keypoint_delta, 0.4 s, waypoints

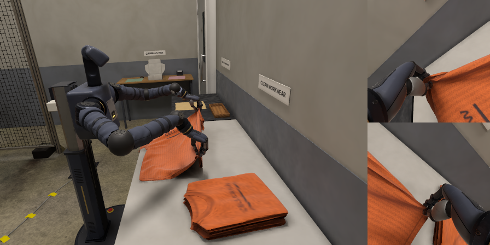R 52 550 1013, 0 100 0, 100 0 6, 1, tips 15 34 125, 22 50 126, 5 51 126, -12 47 122, -28 49 109. L 70 498 1514, 23 97 1, -97 24 -5, 0, tips 16 -49 121, 19 -61 127, 3 -56 125, -13 -52 122, -27 -53 109. Base. Camera 1499, -2 36 93, 100 5 0

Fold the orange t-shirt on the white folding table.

R527526501505499500496499499t504533485i496483492m500489494r500500500l500501500 L539534503497501500497502500t503480489i501521492m501507496r500500500l500499500 B500500500
